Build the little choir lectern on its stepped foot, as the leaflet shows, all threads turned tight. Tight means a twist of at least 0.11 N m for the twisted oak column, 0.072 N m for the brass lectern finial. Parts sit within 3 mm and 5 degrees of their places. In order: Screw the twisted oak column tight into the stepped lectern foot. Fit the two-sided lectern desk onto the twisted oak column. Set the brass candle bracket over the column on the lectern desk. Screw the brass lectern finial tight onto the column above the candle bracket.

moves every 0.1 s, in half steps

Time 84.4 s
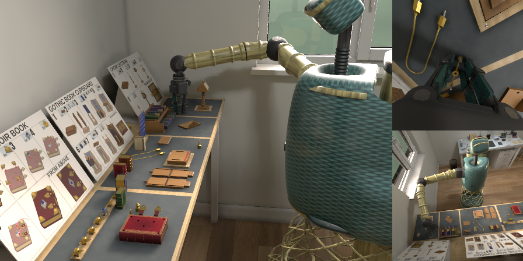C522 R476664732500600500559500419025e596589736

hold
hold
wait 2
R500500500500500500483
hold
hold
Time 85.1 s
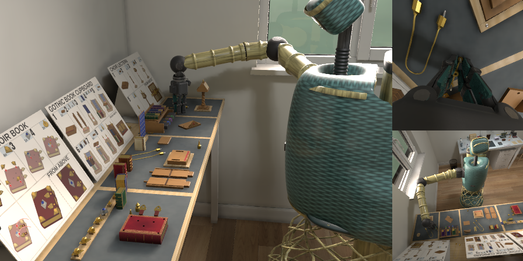C522 R476664732500600500559500419013e596590736

hold
R500498498
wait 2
R500490498e504504502
R500478500
R504462502
R506444503
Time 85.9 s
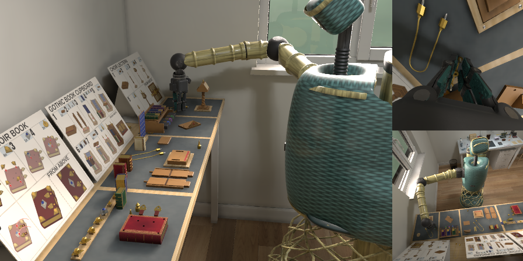C522 R476660732500600500559500419013e597589736

R515430511502486502500e522482502
R522420520504472504500e530480504
R533416531506466503500e541480505
R539416539506464502500e549484506
R546418544508464501500e551486506
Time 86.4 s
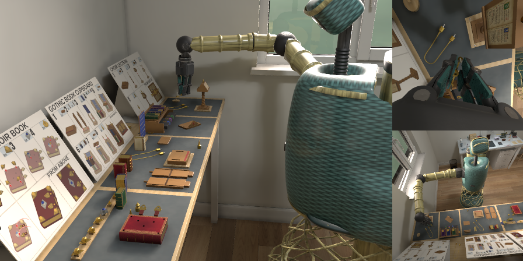C522 R483639738497600503576504435013e606584737

R550422550508464501500e553488506
R554426552508462501500e555490506
R554432552508462499500e553494506
R550450548508466499500e547504506
R541468541508468499500
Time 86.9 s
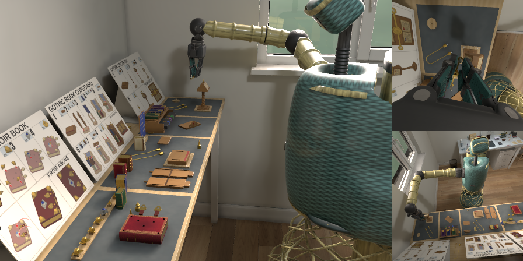C522 R496622751494599508592509463013e621582739

R533484533508474499500
R524494524506480500500
R515506513504486500500
R506512503502490500500
R502510500
